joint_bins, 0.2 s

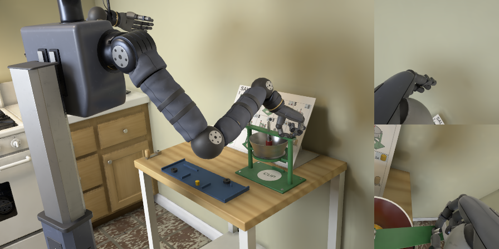R joints 6 37 9 99 11 -82 44, 495 -517 189, 0 0 -100, 66 -75 0, 3, tips 17 33 107, 18 58 108, 7 43 68, -10 42 60, -21 40 55. L joints 56 38 -27 139 32 -91 133, 516 115 610, 59 -79 -19, -77 -62 16, 96, tips 15 12 123, 21 -106 124, 4 -106 125, -13 -107 122, -28 -104 102. Torso joints 917. Base. Camera -670 -989 693, 74 59 -33, 60 -80 -8

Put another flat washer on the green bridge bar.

131 130 129 132 131 121 127 1 128 128 128 128 128 128 128 128 128 128 128 128 128 128 128 128 128 128 128 128 128 128 255 128 128 128 128 128 128 128 128 128 128 128 128 128 128 128 128 128 128 128
